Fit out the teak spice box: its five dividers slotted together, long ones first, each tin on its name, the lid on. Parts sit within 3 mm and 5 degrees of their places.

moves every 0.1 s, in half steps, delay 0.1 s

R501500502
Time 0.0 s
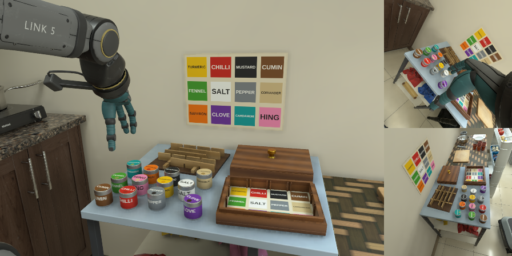C518 R459552394500600500513500599080t513490603i518589604m503590605e430499295

B504500499
B513500495
B526500490
B538500485
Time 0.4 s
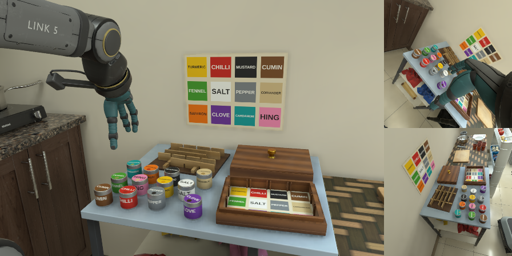C518 R461551398500600501514499599080t513490603i518589604m503590605e430499301

B549500481
R501500502 B558499477
B565499475
B569499473
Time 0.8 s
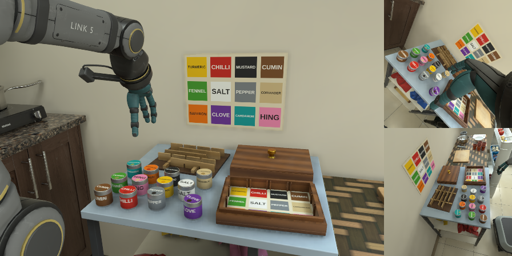C518 R470552419500600500520500598080t513490603i518589604m503590605e434499323

B569499473
B566499474
B560500477
B552500480
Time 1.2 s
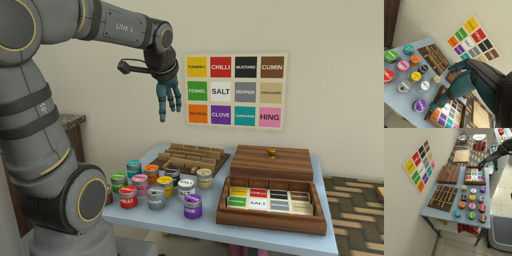C518 R482552440500600500526500596080t513490603i518589604m503590605e438499343

B542500483
B531500488
B517500493
hold
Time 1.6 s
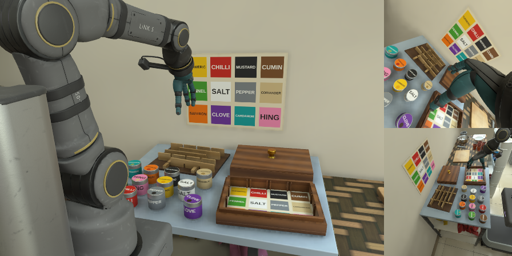C518 R490552454500600500530500595080t513490603i518589604m503590605e443499360

hold
hold
hold
hold
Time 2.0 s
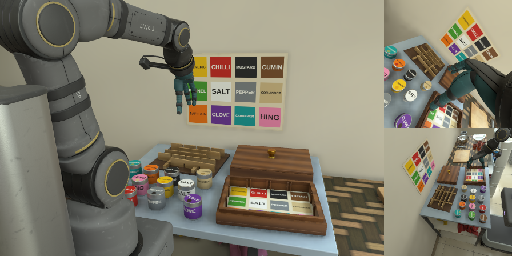C518 R490552454500600500531500595080t513490603i518589604m503590605e443499362

hold
R508516517t500502501i500498501m500497500
R514534535500502500500t500508501i500492501m500492500
R520560559t500511501i500489501m500488500
R523578572502504499500t500512500i500488500m500488500
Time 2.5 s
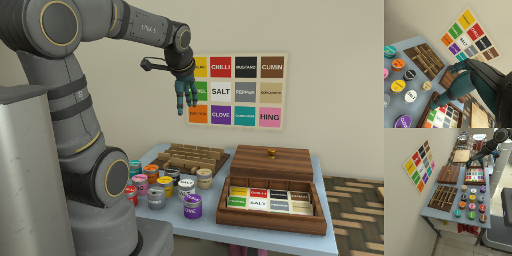C518 R491554455500600500531500595080t513492604i518586605m503587605e444499364

R524594581502504499500t500512500i500489500m500488500
R524602581504506499500t500512500i500489500m500488500
R524604583504506499500t500514500i500488500m500488500
R524604583504506499500t500513500i500489500m500488500
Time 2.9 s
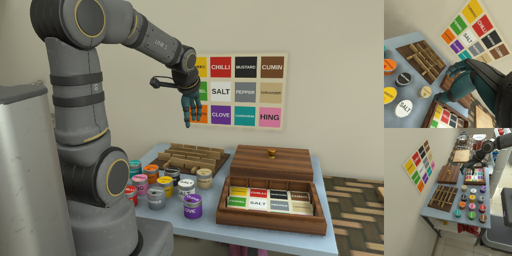C518 R495570469500600501533499594048t513509605i518569606m503570605e452497382

R525602585504506499500t500511500i500488500m500488500
R527600588t500510500i500489500m500489500
R528598590504506499500t500508500i500494500m500495500
R528596590t500504500i500496500m500496500
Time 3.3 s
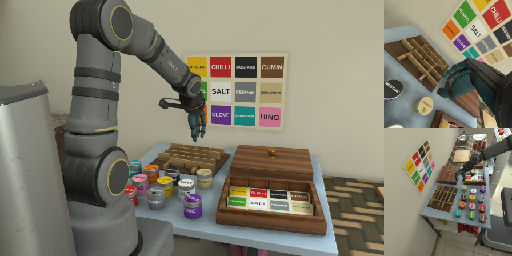C518 R499586483501600502536498593021t513522605i518556606m503556605e460502400

R526594590505506497500t500499500m500499500
R527588588t501508498i500492498m500495499
R521576578504504499500t500502500i500499500m500499500
R518558565t501508498i500495498m500497499
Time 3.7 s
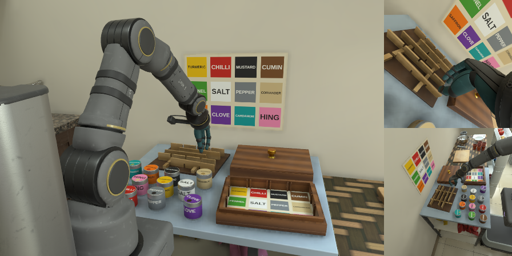C518 R504602498502600503539496592012t513527604i518550605m503552605e466512416

R512534540t500498500i500503500m500501500
R507516520502502499500i500502500
Rt499496501
hold
